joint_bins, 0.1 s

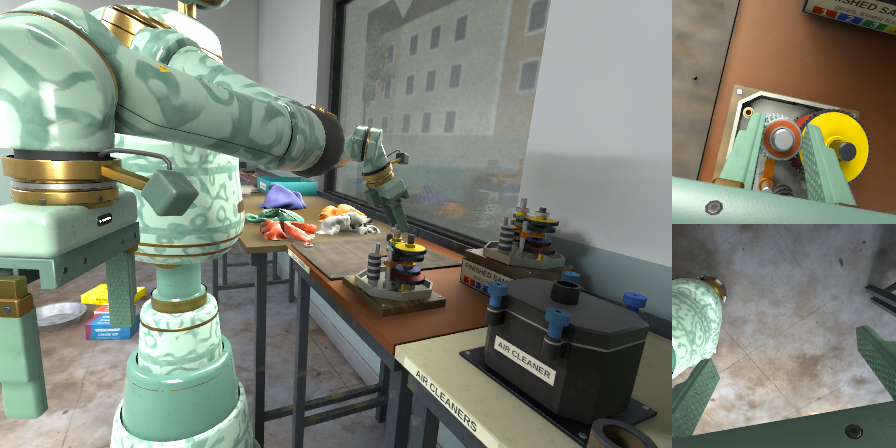R joints 70 14 97 117 67 123 6, 141 -580 165, 0 0 -100, 0 -100 0, 110. L joints 65 3 -75 82 73 -123 -46, 519 -3 156, 46 18 -87, 37 -93 0, 30. Torso joints 442. Base. Camera 322 -858 338, 5 98 -21, 100 -4 6

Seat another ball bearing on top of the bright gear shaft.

128 128 128 128 128 128 128 255 128 128 128 127 127 129 127 0 128 128 128 128
